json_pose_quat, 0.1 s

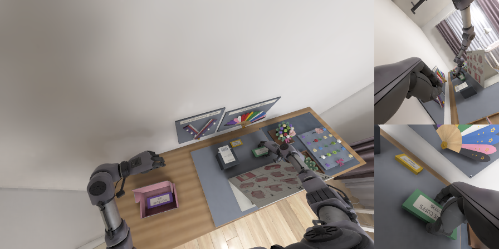R 314 -645 816, 0 0 -100, 100 -1 0, 54, tips 15 13 125, 24 82 126, 5 82 125, -11 41 61, -27 38 55. L 373 52 1133, 0 -62 -79, -7 79 -61, 0, tips 15 -43 122, 21 -53 126, 5 -49 125, -12 -41 60, -27 -39 55. Base. Camera 222 -21 1722, 46 -15 -87, -32 -95 0
{"right": {"position": [0.314, -0.645, 0.816], "rotation": [0.002, -0.711, -0.703, 0.000], "gripper": 0.054, "thumb": [0.015, 0.013, 0.125], "index": [0.024, 0.082, 0.126], "middle": [0.005, 0.082, 0.125], "ring": [-0.011, 0.041, 0.061], "little": [-0.027, 0.038, 0.055]}, "left": {"position": [0.373, 0.052, 1.133], "rotation": [0.011, 0.034, -0.945, 0.326], "gripper": 0.000, "thumb": [0.015, -0.043, 0.122], "index": [0.021, -0.053, 0.126], "middle": [0.005, -0.049, 0.125], "ring": [-0.012, -0.041, 0.060], "little": [-0.027, -0.039, 0.055]}, "base": [0.000, 0.000, 0.000]}

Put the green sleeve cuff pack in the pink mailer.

{"right": {"position": [0.311, -0.643, 0.852], "rotation": [0.001, -0.713, -0.701, 0.000], "gripper": 0.039, "thumb": [0.015, 0.024, 0.124], "index": [0.023, 0.076, 0.125], "middle": [0.005, 0.075, 0.124], "ring": [-0.011, 0.041, 0.059], "little": [-0.027, 0.038, 0.053]}, "left": {"thumb": [0.014, -0.044, 0.123], "index": [0.021, -0.050, 0.125], "middle": [0.005, -0.048, 0.124], "ring": [-0.011, -0.041, 0.060], "little": [-0.027, -0.038, 0.054]}}
